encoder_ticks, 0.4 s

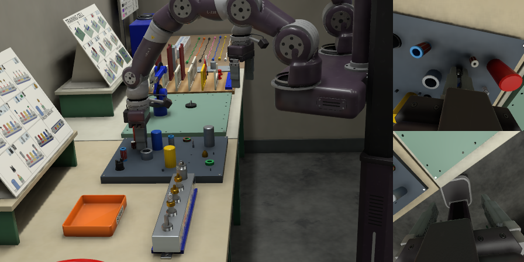R joints -20 12 28 115 0 26 21, 352 -81 155, 0 0 -100, 0 -100 0, 94. L joints 9 55 21 69 0 35 15, 534 264 22, 1 0 -100, 41 -91 0, 11. Torso joints 801. Base. Camera -443 1526 648, 49 -80 -35, -86 -50 -6
1816,2184,2361,3354,2047,2340,2281,94,2149,2676,2284,2834,2045,2441,2224,11,801,0,0,2048

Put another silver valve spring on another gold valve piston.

1815,2183,2361,3355,2046,2340,2283,94,2188,2571,2306,2924,2046,2434,2184,8,801,0,0,2048
